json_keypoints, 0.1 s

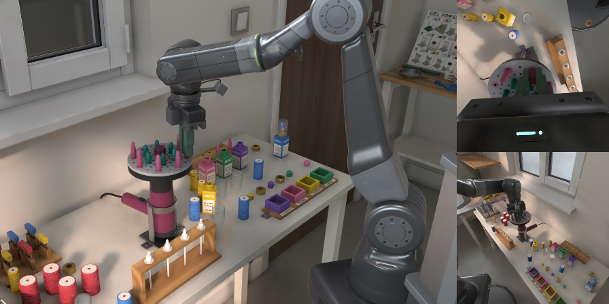R 392 370 255, 0 0 -100, -97 -25 0, 11. Base. Camera -715 583 831, 85 -24 -46, -26 -96 2
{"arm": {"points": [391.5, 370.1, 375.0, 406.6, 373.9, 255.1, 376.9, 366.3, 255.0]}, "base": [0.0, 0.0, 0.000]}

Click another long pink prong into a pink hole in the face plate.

{"arm": {"points": [391.9, 369.8, 372.0, 401.9, 372.3, 252.0, 382.5, 367.4, 251.9]}}
